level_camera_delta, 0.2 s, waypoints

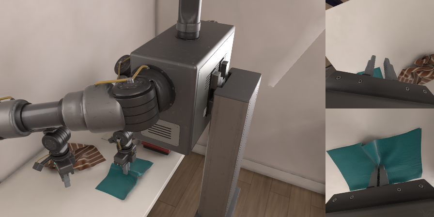R -142 950 947, 0 100 0, 44 0 90, 3. L -348 839 778, 0 100 0, -56 0 83, 25. Base. Camera 977, 1 54 84, 100 -2 0

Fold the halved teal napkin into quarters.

R499458499500500500503 L500500500 B500500500
